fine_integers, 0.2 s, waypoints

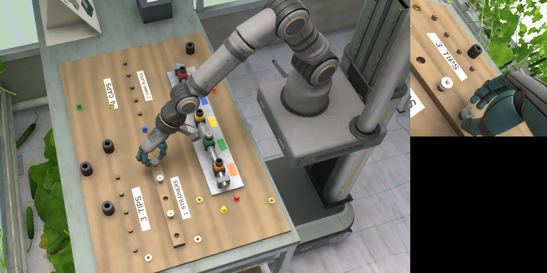R 555 89 56, 0 0 -100, 98 18 0, 24, tips 13 22 105, 20 57 105, 5 58 105. Base. Camera 626 767 1135, -17 -54 -82, -95 30 0
55492,8851,5575,-20158,-24092,-29,2370,1288,2166,10477,1995,5747,10540,536,5845,10494,0,0,0

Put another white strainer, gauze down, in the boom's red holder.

55448,8815,4841,-20242,-24035,-20,1521,1288,2666,10477,1995,5247,10540,536,5445,10494,-4,22,0
